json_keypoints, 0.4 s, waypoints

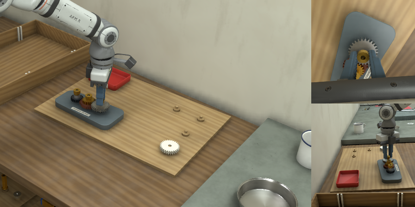R 599 -172 81, 0 0 -100, -88 -47 0, 20. Base. Camera -466 -998 948, 72 43 -54, 55 -83 9
{"arm": {"points": [598.9, -172.7, 201.1, 616.7, -162.7, 81.2, 581.0, -181.8, 81.1]}, "base": [0.0, 0.0, 0.000]}

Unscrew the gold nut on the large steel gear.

{"arm": {"points": [599.1, -173.1, 200.9, 619.9, -154.5, 80.9, 578.0, -190.8, 80.8]}}
